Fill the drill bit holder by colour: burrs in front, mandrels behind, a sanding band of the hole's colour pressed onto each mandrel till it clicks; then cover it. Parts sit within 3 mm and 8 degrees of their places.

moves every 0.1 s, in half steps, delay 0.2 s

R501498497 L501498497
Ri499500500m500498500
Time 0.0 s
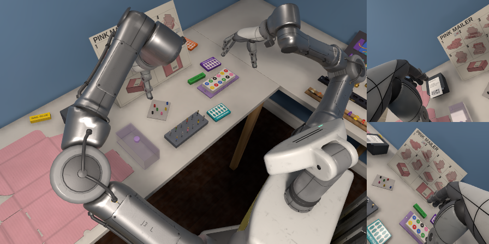C551 R560683474500600500417500556104t509490633i525612635m507613635r489613631e656679460 L472662413500600500583500444104t509510633i525388635m506387635r489387631e459629320

Ri497500500m499479498r500489501
Ri494500500m498453484r499455493
Ri493500499m500441458r499437468
Rm501458454r500446443
Rm502482467r501475449
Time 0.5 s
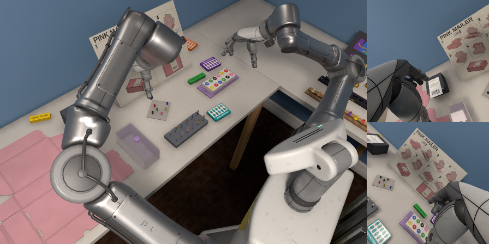C551 R560683474500600500417500556082t509490633i519612635m505565618r488568623e656679460 L472662413500600500583500444104t509510633i525388635m506387635r489387631e459629320

Rm501496486r501494476
Rm500499493r501499493
Rm500500495r501500497
hold
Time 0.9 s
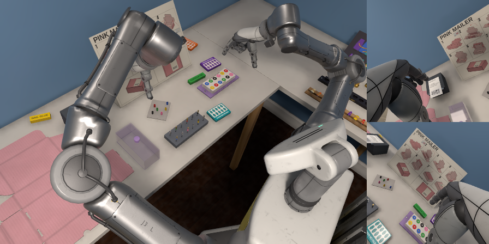C551 R560683474500600500417500556073t509490633i517612634m507547584r489542575e656679460 L472662413500600500583500444104t509510633i525388635m506387635r489387631e459629320

Rr500501498
hold
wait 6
R492508488500486500500t501505501i500491502 L494498476
R482518480501472502500t501509501i499488502 L484498455
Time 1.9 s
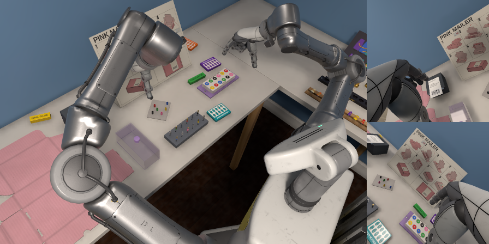C551 R560683474500600500417500556074t509490633i517612634m507547581r489543571e656679460 L472662413500600500583500444104t509510633i525388635m506387635r489387631e459629320

R477524473501464502500t502511500i500486501 L473498429
R477524473499464503500t502510500i500488500 L466500414
R477526473499464503500t502509500i500490500 L463498403
R476526476499464503500t502510500i500490500 L463498398
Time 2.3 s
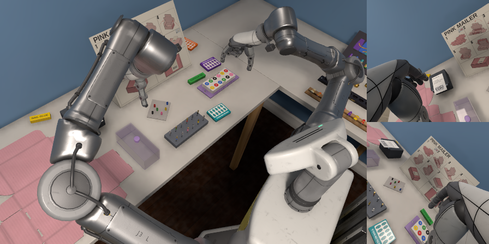C551 R556688470500600500407500536054t511502634i517596636m507547581r489543571e656682461 L467662401500600500583500444104t509510633i525388635m506387635r489387631e454630308

R478526475499464503500t502511500i500490500 L462498396
R478524475499464503500t502511500i500489500 L461498397
R478524475501464502500t502510500i500489500 L460498395
R476526476500464500500t502509500i500489500 L460498395
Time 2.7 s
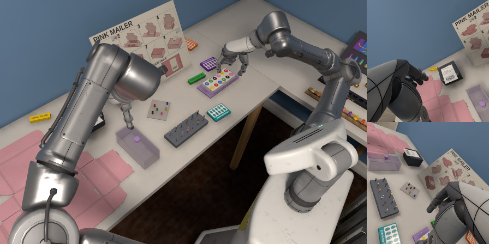C551 R551693465498600499401498511035t513514634i517584636m507547581r489543571e654685461 L459662381500600501583501444104t509510633i525388635m506387635r489387631e449633287

R476526476499464503500t501508500i500489500 L460500395
R476526476499464503500t501507500i500489500 L462500396
R478526475499464503500t501508500i500494499 L462498396
R478524475499464503500t501510500i500495499e482488513 L461498397
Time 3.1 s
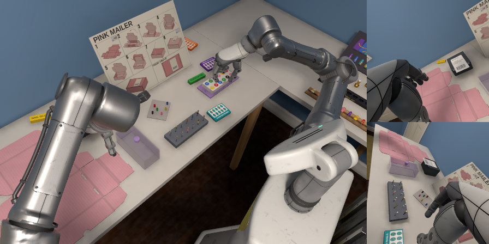C551 R546699460498600498401498485018t514524634i517570636m507547580r489543571e651685463 L451662360500600500583500444104t509510633i525388635m506387635r489387631e449637265

R478524475499464503500t501507501i500499500e478490514 L462498401
R478524475501464502500t500505498i501490498m500500499r500500499e470498516 L466498410
R476526476501464502500t500499500i500500501m500500499r500500501 L472500427
R476526476498462501500t500502500i500501500m500500499r500500501 L481500447
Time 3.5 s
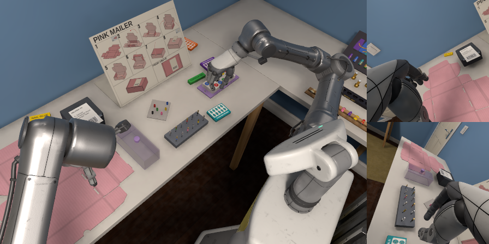C551 R541704456497600497408497460006t516533634i517565635m507547580r489543571e647683466 L443662340500600500583500444104t509510633i525388635m506387635r489387631e455641245

R477526478498464501500t500507499i500496499r500500499 L490498472
R479526477499464503500t502520494i503482493m500500497r500500497 L498498490
R479526477499464503500t500500501i500502500m500500501r500500499
R479526477501464502500t499495502i499508502r500500501
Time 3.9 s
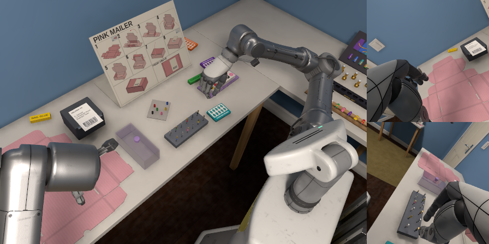C551 R536709452498600496420496441000t516538633i517561634m507547579r489543571e640687469 L440662333500600500583500444104t509510633i525388635m506387635r489387631e458643238

R476526476501464502500m500500502
R478526475499464503500
R478526475498464501500
R479526477500464500500
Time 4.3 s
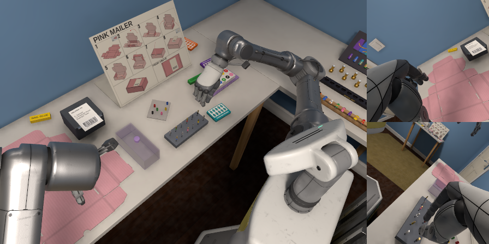C551 R531716446497600495440494420003t516536634i517564635m507547580r489543571e626697473 L440662333500600500583500444104t509510633i525388635m506387635r489387631e458643238

R477524478501464502500
R479522479501468502500
R486514484501480502500
R495504494500492500500
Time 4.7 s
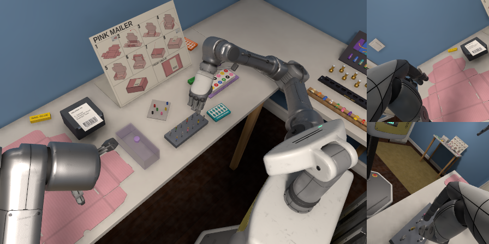C551 R526721442498600494462494408003t516536634i517564635m507547580r489543571e614703474 L440662333500600500583500444104t509510633i525388635m506387635r489387631e458643238

hold
hold
hold
hold
R504498498 L501498497
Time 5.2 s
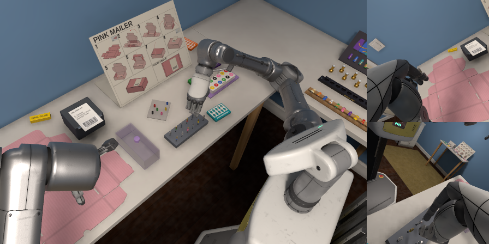C551 R525722441498600494466494406003t516536634i517564635m507547580r489543571e612704474 L440662333500600500583500444104t509510633i525388635m506387635r489387631e458643238

hold
hold
hold
R504512500497500499500
R507526501495500498500
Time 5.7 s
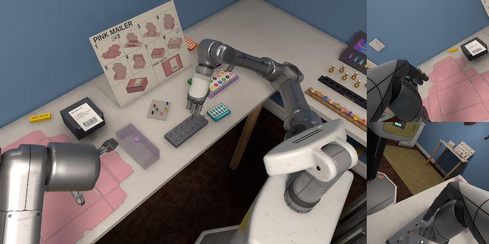C551 R526722441498600494466494406003t516536634i517564635m507547580r489543571e612704474 L440662333500600500583500444104t509510633i525388635m506387635r489387631e458643238

R509538500493500499500 L504498498
R508542499495500498500
R505540498497500499500
R504530498
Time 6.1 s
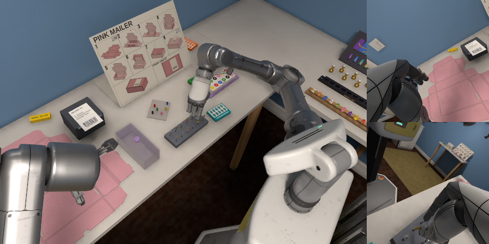C551 R527728441499600490465491407003t516536634i517564635m507547580r489543571e614707473 L440662333500600500583500444104t509510633i525388635m506387635r489387631e458643238

R501514497
R501504497500500500500
hold
Rt501502500
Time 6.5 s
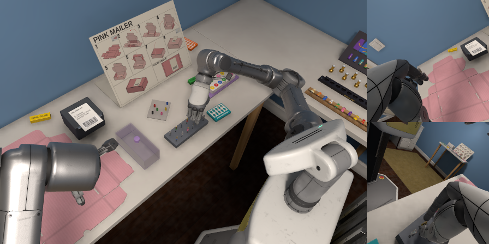C551 R527733441500599490465490407003t516536634i517564635m507547580r489543571e615710472 L440662333500600500583500444104t509510633i525388635m506387635r489387631e458643238

R502498499t501506500i500497500
hold
Rt501505500i500496500
Rt501504500i501496500
Rt500501500i500499500
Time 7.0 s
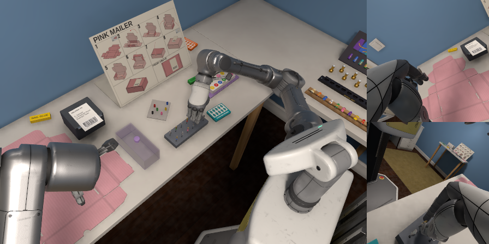C551 R527733441500599490465490407000t517541635i517562635m507547580r489543571e615710472 L440662333500600500583500444104t509510633i525388635m506387635r489387631e458643238

Rt501505498i501495498m500500499r500500499
Rt501509496i501491496m500500496r500500497
Rt501511496i502490496
Rt501511496m500500497r500500497
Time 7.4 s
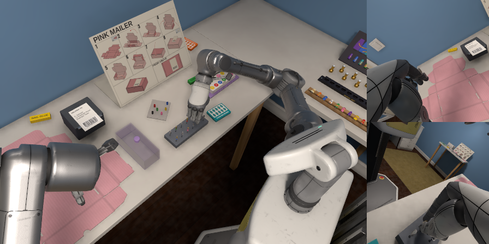C551 R527733441500599490465490407000t517542634i518560635m507547579r489543570e615710472 L440662333500600500583500444104t509510633i525388635m506387635r489387631e458643238

Rt501511497m500500497r500500497
Rt501510497i501491497m500500497r500500497
Rt501510497m500500497r500500497
R502496499t501509497i501492497m500500497r500501497
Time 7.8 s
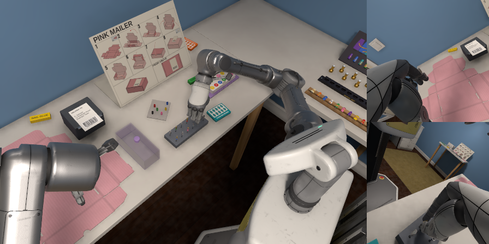C551 R527733441500599490465490407000t517543634i518560635m507547575r489543566e615710472 L440662333500600500583500444104t509510633i525388635m506387635r489387631e458643238

R502480499t501508497i501493497m500500497r500501497
R503460503t501507498i501494498m500500497r500501497
R507444521500492500500t501506498m500500497r500501498
R516438545502484499500i501495498m500501498r500502499
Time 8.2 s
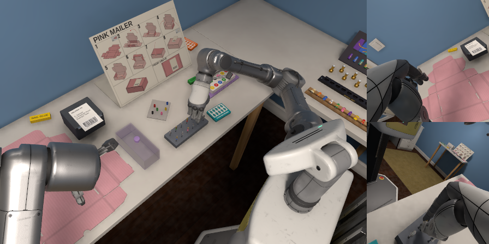C551 R527730441500599490465490407000t517543634i518561635m507548571r489544562e615708473 L440662333500600500583500444104t509510633i525388635m506387635r489387631e458643238

R526450578502478499500t500505498
R535468598502476499500i500495499e496454511
R538480610501474497500t500505499m500500501r500500501e503432512
R539482612503474497500r500499501e497418512
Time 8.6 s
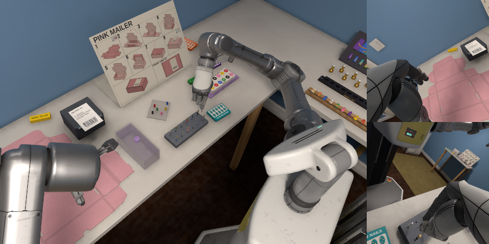C551 R532720455501600490478491403000t517543634i518561635m507549569r489546561e614701475 L440662333500600500583500444104t509510633i525388635m506387635r489387631e458643238

R539480612504474498500i501495498e487420510
R538482610504474498500t500505498r500499501e484430507
R537496602505476498500m500499501e476442506
R530514587505478498500t500505498e475450502 Le499500503
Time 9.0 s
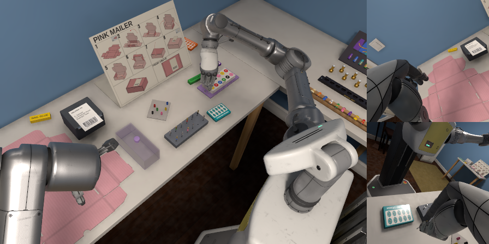C551 R540717478503600491496491400000t517543634i517561635m507548570r489545562e613685477 L441662333500600500583500444104t509510633i525388635m506387635r489387631e458642238

R520532555504484498500e477464503
R511538524504490498500e486480502
R504528505
hold
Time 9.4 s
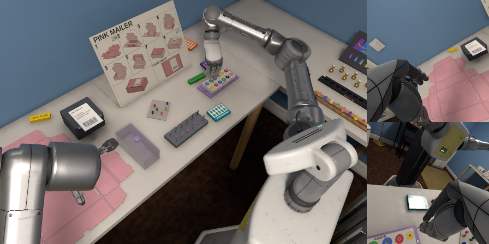C551 R544722490505600493508492401000t517542634i518561635m507547571r489545563e610677477 L440662333500600500583500444104t509510633i525388635m506387635r489387631e458642238

hold
hold
R502506499
R500514500e492498501
R499520498e492496501
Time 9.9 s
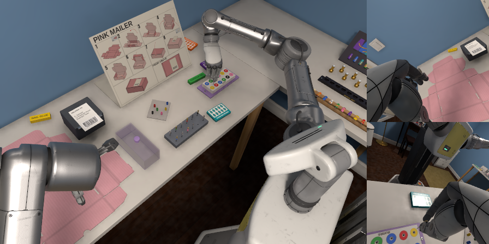C551 R544723491505600494508493401000t517542634i518561635m507547571r489545563e610677477 L441661333500600500583500444104t509510633i525388635m506387635r489387631e458643238

R497518499e492500501
R499518498e492502501
R502518499t500504499i500497499e497506499
R502518499t500501500i500499500
